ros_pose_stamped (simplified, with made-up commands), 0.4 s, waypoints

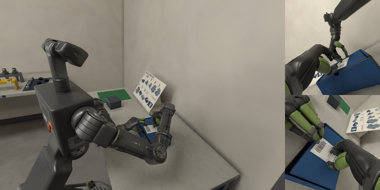R 517 -166 897, -3 -11 -99, 34 93 -11, 31, tips 15 23 124, 21 68 125, 4 71 126, -12 70 121, -28 72 109. L 432 -122 918, 81 -21 -54, -52 14 -84, 22, tips 16 -28 124, 24 -65 125, 6 -64 125, -10 -40 66, -22 -39 59. Base. Camera -154 -678 1569, 63 63 -45, 72 -69 5
right_pose: {position: {x: 0.5167, y: -0.1664, z: 0.8971}, orientation: {x: -0.175, y: -0.983, z: 0.056, w: 0.006}}
right_gripper: {position: 0.0310}
right_thumb: {thumb_x: 0.0150, thumb_y: 0.0234, thumb_z: 0.1244}
right_index: {index_x: 0.0210, index_y: 0.0679, index_z: 0.1253}
right_middle: {middle_x: 0.0036, middle_y: 0.0710, middle_z: 0.1255}
right_ring: {ring_x: -0.0122, ring_y: 0.0702, ring_z: 0.1215}
right_little: {little_x: -0.0277, little_y: 0.0723, little_z: 0.1092}
left_pose: {position: {x: 0.4323, y: -0.1223, z: 0.9179}, orientation: {x: -0.534, y: 0.697, z: -0.378, w: 0.293}}
left_gripper: {position: 0.0215}
left_thumb: {thumb_x: 0.0159, thumb_y: -0.0280, thumb_z: 0.1239}
left_index: {index_x: 0.0238, index_y: -0.0648, index_z: 0.1251}
left_middle: {middle_x: 0.0063, middle_y: -0.0642, middle_z: 0.1254}
left_ring: {ring_x: -0.0098, ring_y: -0.0398, ring_z: 0.0662}
left_little: {little_x: -0.0216, little_y: -0.0390, little_z: 0.0591}
base: {forward: 0.0000, left: 0.0000, turn_left: 0.000}

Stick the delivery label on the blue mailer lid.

right_pose: {position: {x: 0.5140, y: -0.1679, z: 0.8817}, orientation: {x: -0.175, y: -0.982, z: 0.070, w: 0.013}}
right_gripper: {position: 0.0428}
right_thumb: {thumb_x: 0.0155, thumb_y: 0.0239, thumb_z: 0.1240}
right_index: {index_x: 0.0210, index_y: 0.0864, index_z: 0.1268}
right_middle: {middle_x: 0.0038, middle_y: 0.0760, middle_z: 0.1276}
right_little: {little_x: -0.0277, little_y: 0.0722, little_z: 0.1092}
left_pose: {position: {x: 0.4194, y: -0.1126, z: 0.9376}, orientation: {x: -0.535, y: 0.698, z: -0.376, w: 0.292}}
left_gripper: {position: 0.0207}
left_thumb: {thumb_x: 0.0148, thumb_y: -0.0289, thumb_z: 0.1241}
left_index: {index_x: 0.0239, index_y: -0.0650, index_z: 0.1251}
left_middle: {middle_x: 0.0063, middle_y: -0.0644, middle_z: 0.1255}
left_ring: {ring_x: -0.0099, ring_y: -0.0399, ring_z: 0.0656}
left_little: {little_x: -0.0214, little_y: -0.0390, little_z: 0.0590}
base: {forward: 0.0002, left: 0.0000, turn_left: 0.001}
